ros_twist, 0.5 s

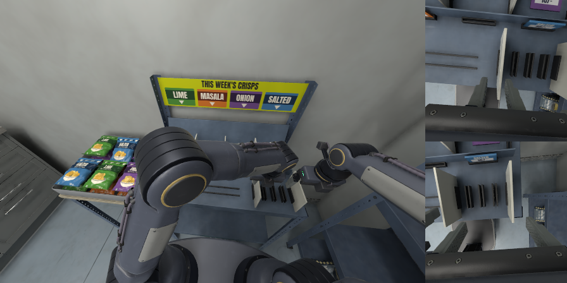R 345 -303 1056, 18 1 -98, 1 -100 -1, 102. L 370 -154 1014, 20 1 -98, 0 -100 -1, 30. Base. Camera 53 6 1542, 71 8 -70, 10 -99 0

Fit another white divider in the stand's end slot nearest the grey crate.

right_twist: {linear: {x: -0.003, y: -0.009, z: 0.003}, angular: {x: -0.01, y: 0.01, z: -0.01}}
right_gripper: {position: 0.102}
left_twist: {linear: {x: 0.003, y: -0.017, z: -0.035}, angular: {x: 0.00, y: 0.00, z: 0.00}}
left_gripper: {position: 0.030}
cmd_vel: {linear: {x: 0.000, y: 0.000}, angular: {z: 0.000}}
